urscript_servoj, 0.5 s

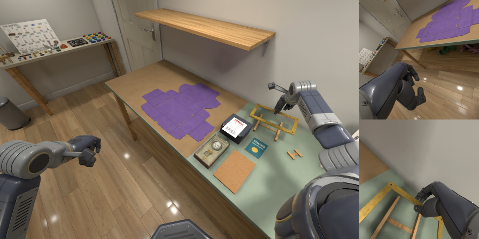R joints 63 72 -69 46 46 -60 30, 566 -630 87, -2 2 -100, 69 -73 -3, 11, tips 15 40 125, 23 66 128, 4 66 126, -9 32 68, -20 34 62. L joints 76 42 -69 128 42 -95 15, 408 249 143, 0 0 -100, -99 15 0, 9, tips 18 -30 107, 18 -64 108, 7 -44 74, -10 -40 66, -22 -39 59. Torso joints 557. Base. Camera 112 -14 618, 67 -11 -74, -17 -99 0
servoj([1.0942, 1.2629, -1.2002, 0.7945, 0.8035, -1.0543, 0.5184]) # right
rq_move(225) # right
set_thumb([0.015, 0.040, 0.125]) # right
set_index([0.023, 0.066, 0.128]) # right
set_middle([0.004, 0.066, 0.126]) # right
set_ring([-0.009, 0.032, 0.068]) # right
set_little([-0.020, 0.034, 0.062]) # right
servoj([1.3222, 0.7301, -1.2037, 2.2264, 0.7366, -1.6541, 0.2695]) # left
rq_move(232) # left
set_thumb([0.018, -0.030, 0.107]) # left
set_index([0.018, -0.064, 0.108]) # left
set_middle([0.007, -0.044, 0.074]) # left
set_ring([-0.010, -0.040, 0.066]) # left
set_little([-0.022, -0.039, 0.059]) # left
set_torso([0.557])
set_base([0.000, 0.000, 0.0000])

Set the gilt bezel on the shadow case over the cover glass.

servoj([1.2561, 1.2376, -1.2198, 1.1602, 0.9117, -1.1582, 0.3653]) # right
rq_move(255) # right
set_thumb([0.016, 0.054, 0.120]) # right
set_index([0.022, 0.060, 0.126]) # right
set_middle([0.004, 0.058, 0.124]) # right
set_little([-0.019, 0.034, 0.062]) # right
servoj([1.3224, 0.7293, -1.2044, 2.2254, 0.7358, -1.6530, 0.2687]) # left
rq_move(231) # left
set_little([-0.021, -0.039, 0.059]) # left
set_base([0.000, 0.000, 0.0006])
